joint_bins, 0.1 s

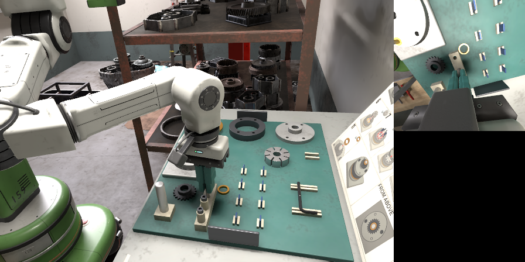R joints 75 77 -95 121 76 -92 -35, 762 -175 69, 0 0 -100, 99 -16 0, 6. Torso joints 355. Base. Camera 877 -651 507, -22 83 -52, 97 21 -8

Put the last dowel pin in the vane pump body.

127 130 132 131 132 126 130 1 128 128 128 128
